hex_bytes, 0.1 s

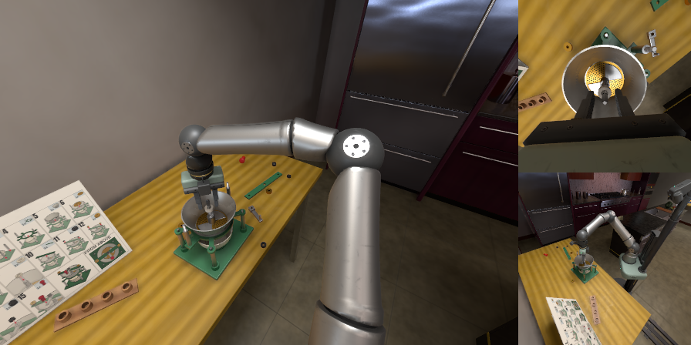R -157 503 478, 0 100 0, 96 0 27, 37. Base. Camera 703, 0 62 78, 100 0 0

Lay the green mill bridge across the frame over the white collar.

80A809737800800800A8B800800800
